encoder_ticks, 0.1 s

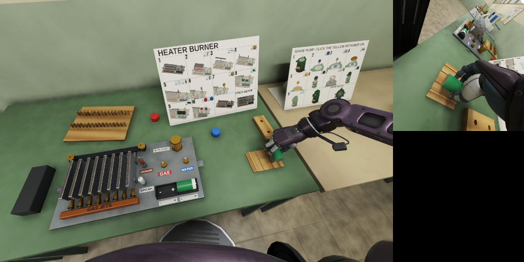R joints 99 70 -121 99 129 -59 -89, 402 -263 55, 1 -1 -100, -15 99 -1, 28, tips 11 21 105, 21 61 106, 3 62 105, -8 34 56, -18 33 50. Torso joints 641. Base. Camera 124 1 533, 59 4 -81, 6 -100 0
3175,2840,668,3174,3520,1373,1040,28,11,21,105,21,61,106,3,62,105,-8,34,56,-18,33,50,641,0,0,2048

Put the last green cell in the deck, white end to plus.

3247,2902,653,3314,3391,1485,1343,13,12,37,102,20,54,105,3,56,103,-8,33,56,-18,33,49,641,0,0,2048
